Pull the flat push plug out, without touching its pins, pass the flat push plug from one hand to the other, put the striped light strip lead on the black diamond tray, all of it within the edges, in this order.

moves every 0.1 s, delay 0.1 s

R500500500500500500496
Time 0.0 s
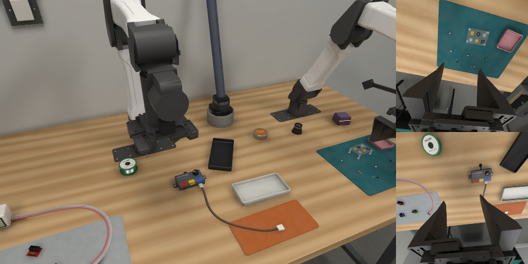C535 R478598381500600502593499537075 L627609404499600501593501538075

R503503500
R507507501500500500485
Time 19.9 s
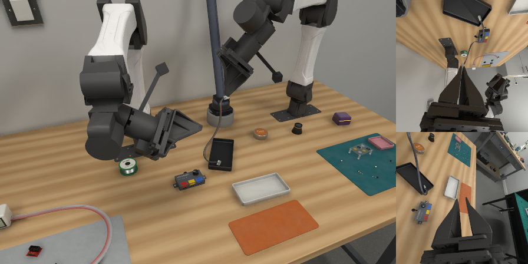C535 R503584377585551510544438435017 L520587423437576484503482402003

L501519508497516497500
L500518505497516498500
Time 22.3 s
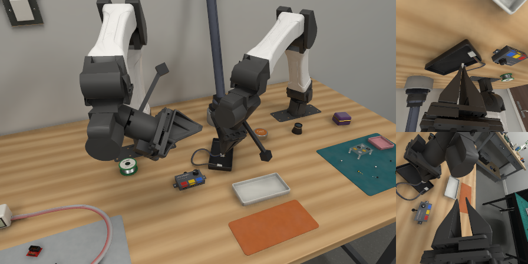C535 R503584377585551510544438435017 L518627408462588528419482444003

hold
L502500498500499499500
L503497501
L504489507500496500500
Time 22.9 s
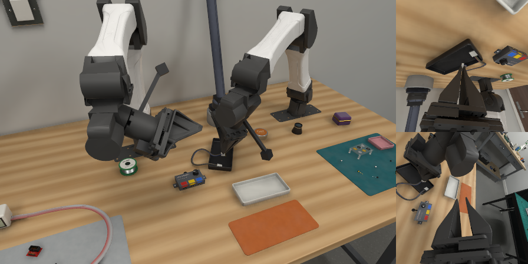C535 R503584377585551510544438435017 L519625411461588527421483441003

L507464525499490504500
L506461529499489504500
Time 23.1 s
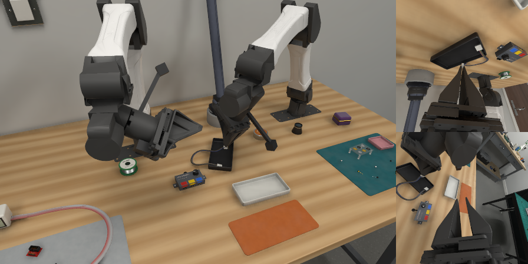C535 R503584377585551510544438435017 L521619415458588524425482436003

L506462529500489504500
L505463527501489504500
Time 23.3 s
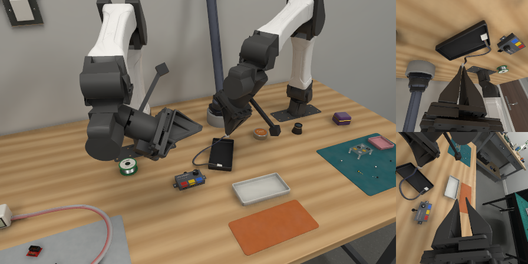C535 R503584377585551510544438435017 L522611420455587521430480431003

L503464522501489504500
L501465515501489503500
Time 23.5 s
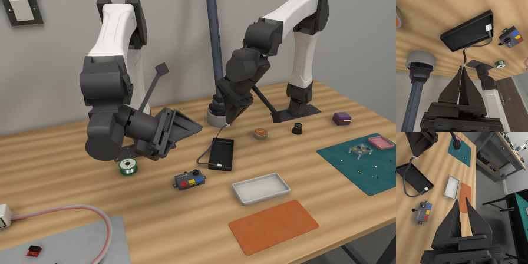C535 R503584377585551510544438435017 L522605423451585517436478427003

L499465509501489503500
L496463501501489503500
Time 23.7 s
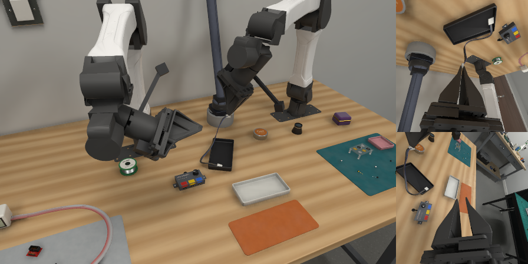C535 R503584377585551510544438435017 L522599425449584515443479421003

L493460496500489504500
L493458494499489504500
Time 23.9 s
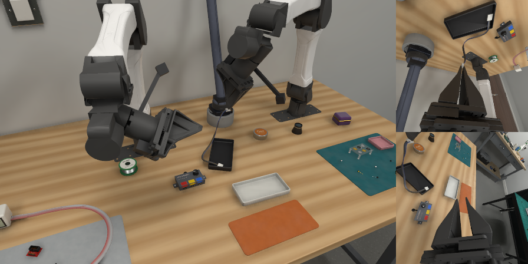C535 R503584377585551510544438435017 L521594424446583512447478418003

L495461494500490504500
L496467496501490503500
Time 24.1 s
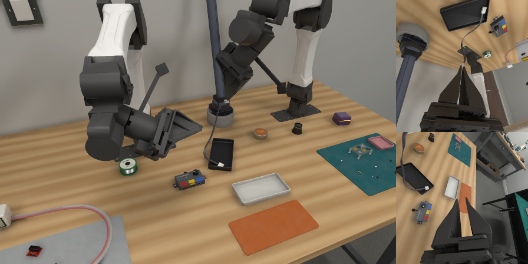C535 R503584377585551510544438435017 L520584423442581507455475414003

L496474498502491501500
L498487502
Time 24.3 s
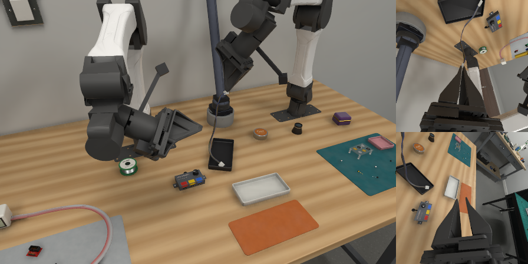C535 R503584377585551510544438435017 L519580423441580505459475412003

L500499507502497499500
L502511512502499498500
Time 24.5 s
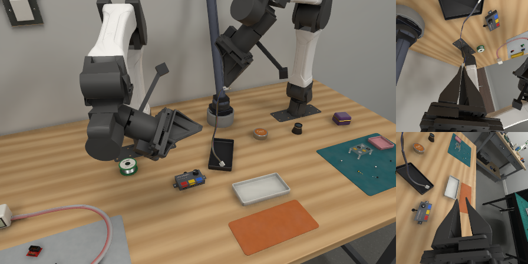C535 R503584377585551510544438435017 L519580424441581505461477411003

L504518516501500497500
L505517517500501497500
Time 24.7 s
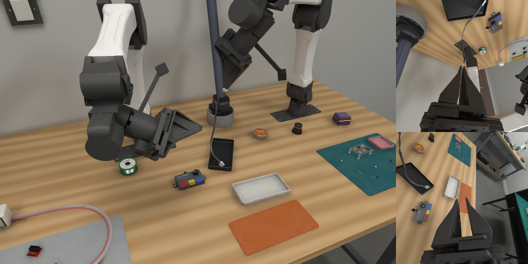C535 R503584377585551510544438435017 L520584427443582506460479411003

L505513515500502499500
L503508510500501500500
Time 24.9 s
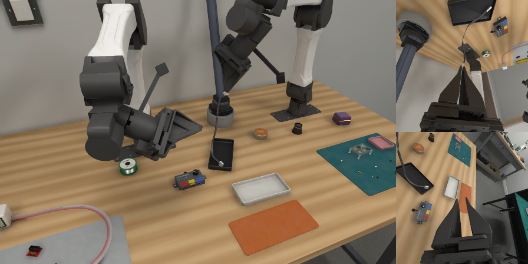C535 R503584377585551510544438435017 L520586429444583507459480411003

L502505506
L500502504
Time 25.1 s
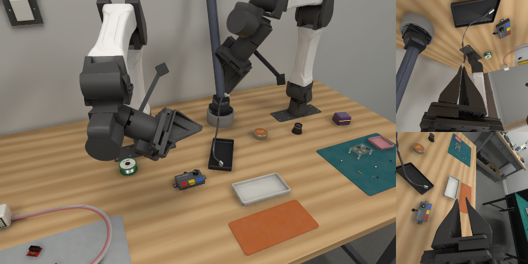C535 R503584377585551510544438435017 L521588430444583508458480411003

hold
hold
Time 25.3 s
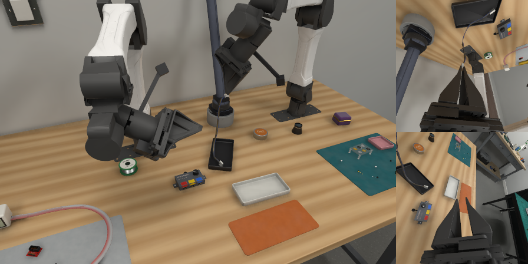C535 R503584377585551510544438435017 L521588430445583508458481411003

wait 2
L501499502499501500500
L502502503
L504507504499503500500
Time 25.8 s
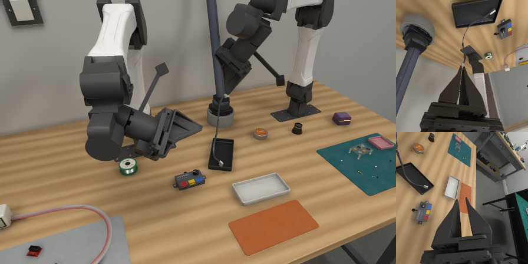C535 R503584377585551510544438435017 L521588430445583508458480411003

L505512505499505499500
L505516504499507499500
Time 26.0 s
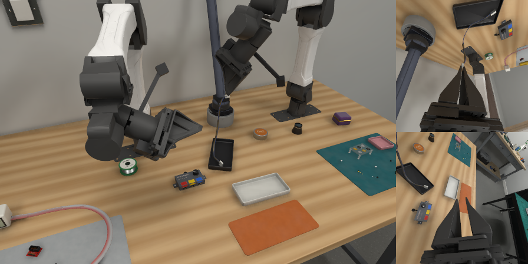C535 R503584377585551510544438435017 L522590431446583509456481412003

L505519502499508499500
L504521499499510499500
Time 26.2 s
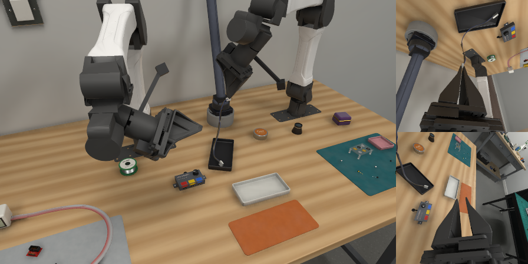C535 R503584377585551510544438435017 L523594431448584511452482414003

L504521493499510499500
L503522485499511499500
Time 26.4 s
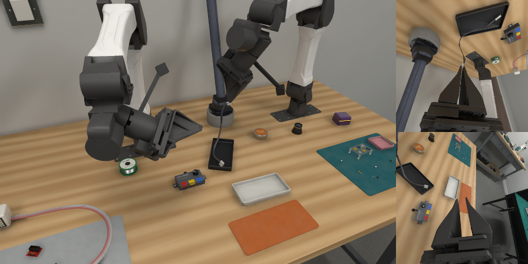C535 R503584377585551510544438435017 L524597431449585514447481417003

L502526479500511498500
L501528476500511497500
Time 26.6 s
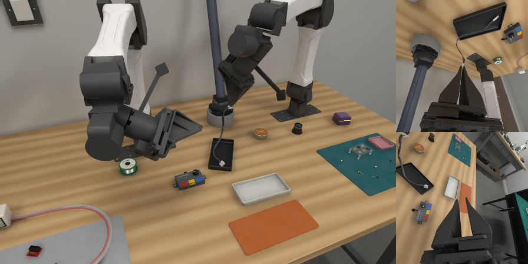C535 R503584377585551510544438435017 L524601428451586516441481421003

L499525475500511497500
L496522474499512499500
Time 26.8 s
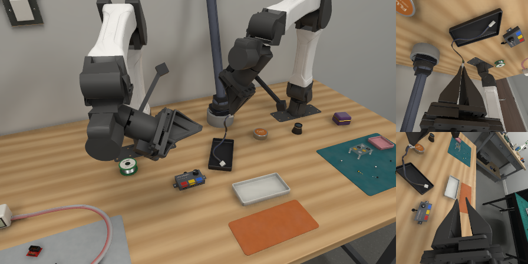C535 R503584377585551510544438435017 L525607424455587519436483426003

L494521475499511500500
L493522477500510499500
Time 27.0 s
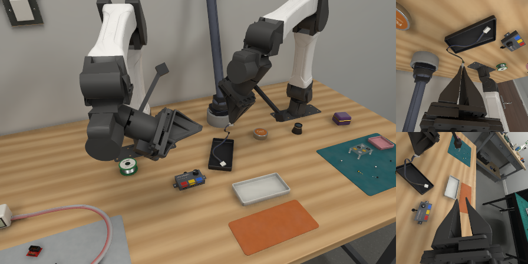C535 R503584377585551510544438435017 L524610419457588522430482431003

L491523478500509499500
L490523480500508499500
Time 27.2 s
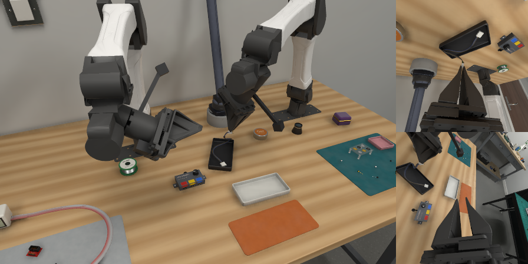C535 R503584377585551510544438435017 L523614415459588524426483435003

L491522482500507499500
L491520484500506500500
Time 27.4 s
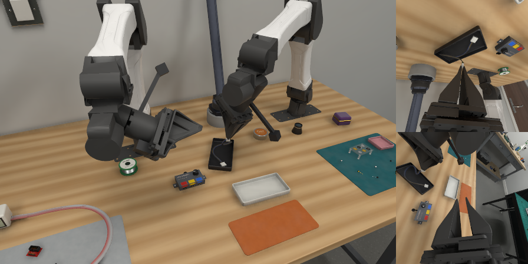C535 R503584377585551510544438435017 L521618412461588525423483439003

L492519486500505500500
L493517489500504500500
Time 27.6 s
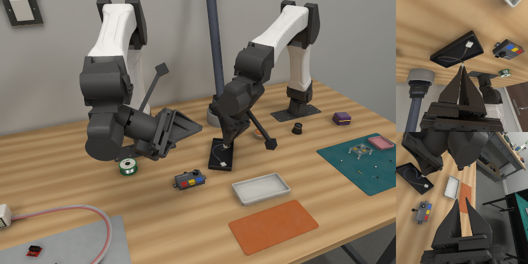C535 R503584377585551510544438435017 L520622409462588527420483442003

L494514491499503500500
L495509493
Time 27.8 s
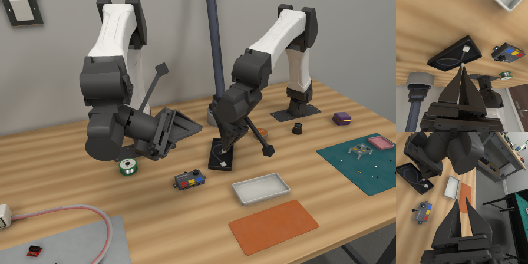C535 R503584377585551510544438435017 L519625408463588528419484444003

L497505494
L498503494
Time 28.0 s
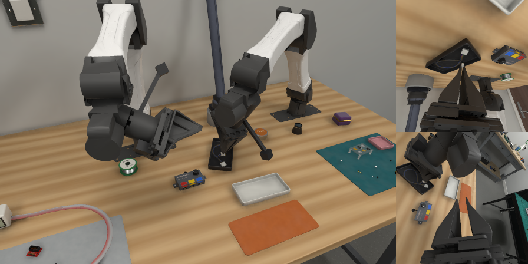C535 R503584377585551510544438435017 L518626408463589528419483444003

hold
hold
hold
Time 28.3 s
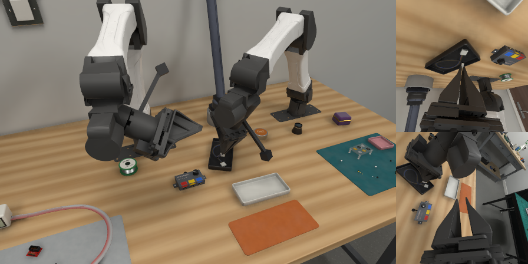C535 R503584377585551510544438435017 L518626408463588528419483444003

L499503498
L500503501
L502507503
L504510506
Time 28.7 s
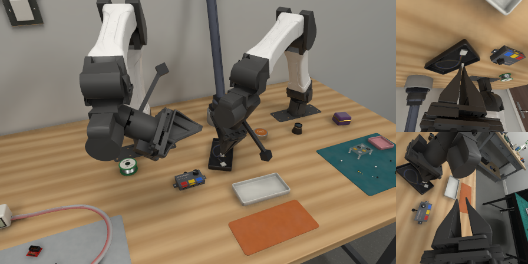C535 R503584377585551510544438435017 L518626408463588528419483445003

L504509507500500500500
L502505506
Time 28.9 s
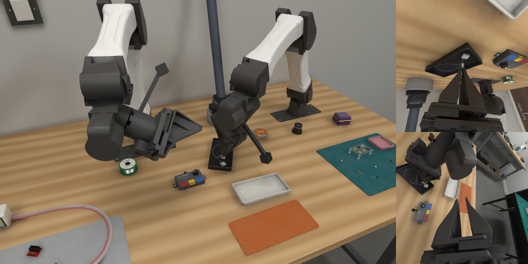C535 R503584377585551510544438435017 L519630409463589529418484444003

L501501504
L500499503
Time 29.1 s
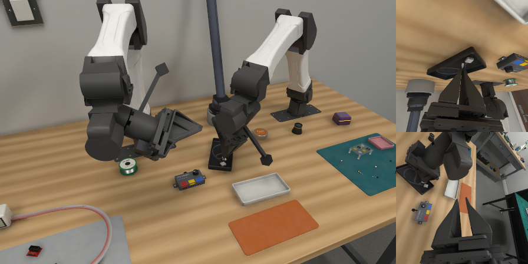C535 R503584377585551510544438435017 L519631410464588529418484444003

hold
hold
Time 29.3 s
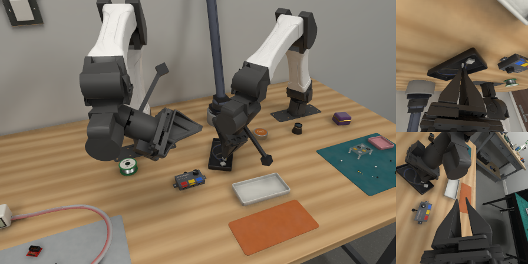C535 R503584377585551510544438435017 L520632410463588529418484444003

L500500500500500500500
hold
hold
hold
L500500500
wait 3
L500500500500500500516
hold
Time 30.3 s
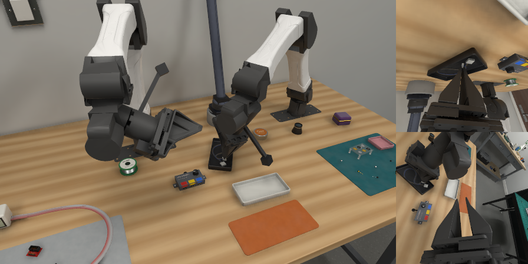C535 R503584377585551510544438435017 L520632410463588529418484444003

hold
hold
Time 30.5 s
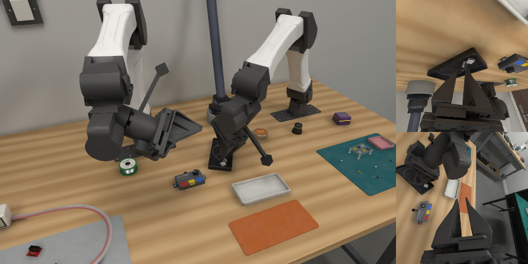C535 R503584377585551510544438435017 L520632410463588529418484444019

L500499500
L500495501
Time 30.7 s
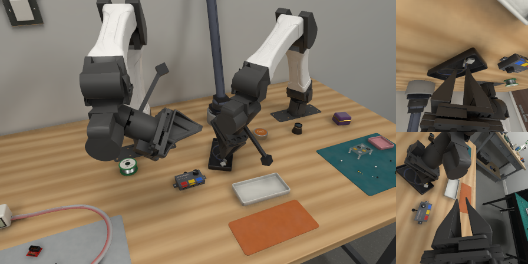C535 R503584377585551510544438435017 L520632410463588529418484444019

L500490503499500500500
L501479504
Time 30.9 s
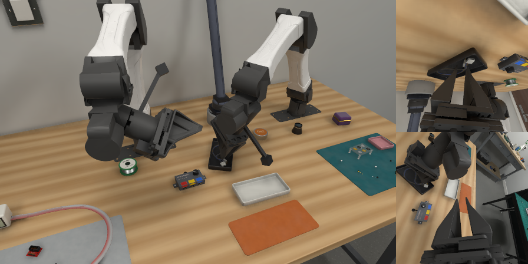C535 R503584377585551510544438435017 L520632411464589529418485444019

L503467506498500501505
L511456512
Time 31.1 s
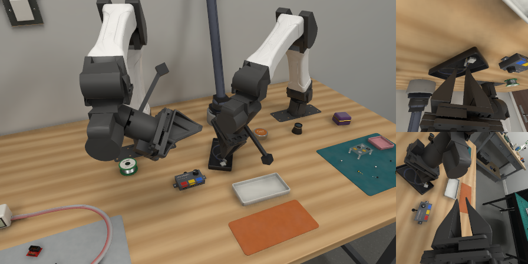C535 R503584377585551510544438435017 L520629412464589529418485444019

L519450518498500501504
L525450524
